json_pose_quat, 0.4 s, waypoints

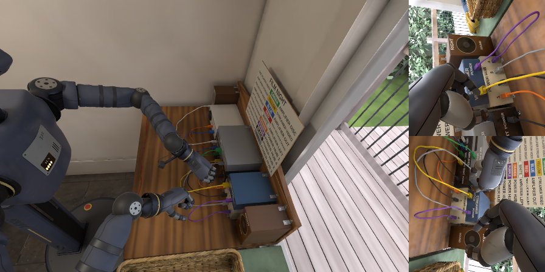R 560 -182 210, 54 -29 -79, 53 85 5, 14, tips 15 26 124, 15 68 125, 6 43 74, -10 40 66, -21 40 59. L 670 -9 142, 61 24 -75, -37 93 -1, 14, tips 15 -26 125, 15 -68 125, 7 -44 74, -10 -41 65, -21 -39 59. Base. Camera 531 -439 870, 14 66 -74, 99 -12 9
{"right": {"position": [0.560, -0.182, 0.210], "rotation": [0.319, 0.268, 0.907, -0.067], "gripper": 0.014, "thumb": [0.015, 0.026, 0.124], "index": [0.015, 0.068, 0.125], "middle": [0.006, 0.043, 0.074], "ring": [-0.010, 0.040, 0.066], "little": [-0.021, 0.040, 0.059]}, "left": {"position": [0.670, -0.009, 0.142], "rotation": [0.346, -0.179, 0.919, 0.061], "gripper": 0.014, "thumb": [0.015, -0.026, 0.125], "index": [0.015, -0.068, 0.125], "middle": [0.007, -0.044, 0.074], "ring": [-0.010, -0.041, 0.065], "little": [-0.021, -0.039, 0.059]}, "base": [0.000, 0.000, 0.000]}

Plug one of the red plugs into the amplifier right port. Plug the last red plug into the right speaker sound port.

{"right": {"position": [0.485, -0.148, 0.269], "rotation": [0.305, 0.404, 0.854, -0.122]}, "left": {"position": [0.610, 0.097, 0.149], "rotation": [0.326, -0.350, 0.870, 0.120], "index": [0.015, -0.067, 0.125]}}
